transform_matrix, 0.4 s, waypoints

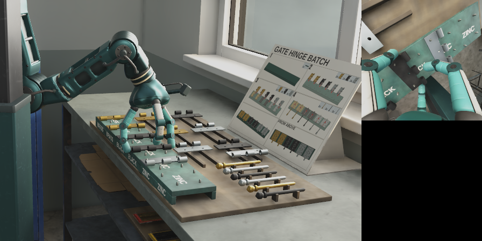R 32 -386 65, -36 -19 -91, -80 57 20, 80, tips 0 -65 152, 11 6 142, -59 34 152. Base. Camera -1248 -491 476, 96 3 -26, 5 -100 5
matrix: -0.481 -0.797 -0.365 0.032 -0.801 0.569 -0.185 -0.386 0.355 0.203 -0.912 0.065; gripper: 0.080; thumb: 0.000 -0.065 0.152; index: 0.011 0.006 0.142; middle: -0.059 0.034 0.152
base: 0.000 0.000 0.000

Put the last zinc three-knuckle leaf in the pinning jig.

matrix: -0.481 -0.797 -0.365 0.033 -0.802 0.568 -0.185 -0.391 0.355 0.204 -0.912 0.089; gripper: 0.126; thumb: 0.000 -0.073 0.152; index: 0.054 0.031 0.152; middle: -0.068 0.040 0.153
